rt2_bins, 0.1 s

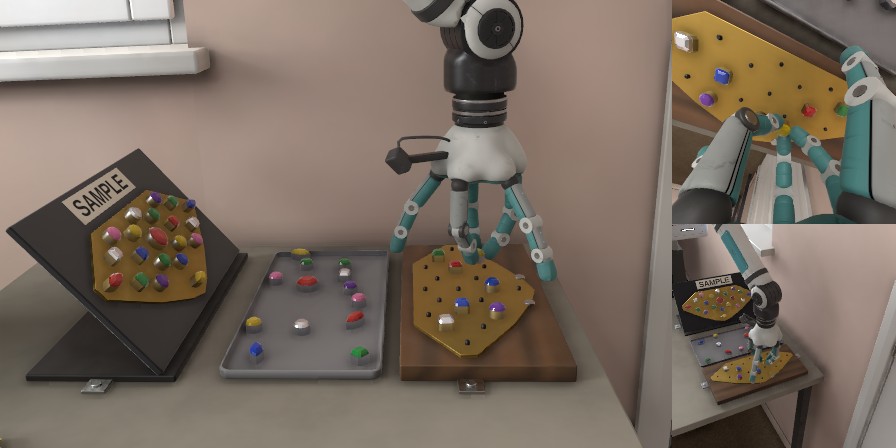R 699 207 802, 0 0 -100, 53 85 0, 12, tips 0 -14 146, 90 -29 145, 9 11 146, -8 11 147, -95 -31 142. Base. Camera 598 -587 1100, -8 95 -31, 100 6 -5

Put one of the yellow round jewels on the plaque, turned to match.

0 128 128 128 127 128 128 255 128 128 128 128 128 128 128 128 128 128 128 128 128 128 128 128 128 128
